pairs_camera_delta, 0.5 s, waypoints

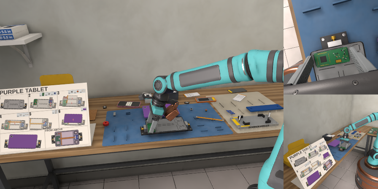R 44 152 1000, -27 88 40, -8 -43 90, 82. Base. Camera 614, -5 -90 -43

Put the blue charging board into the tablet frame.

position x=+49 y=-33 z=+2 rotation rx=+0.0 ry=-0.1 rz=-1.0 grip=+1 | base forward=+0 left=+0 turn_left=+0.0
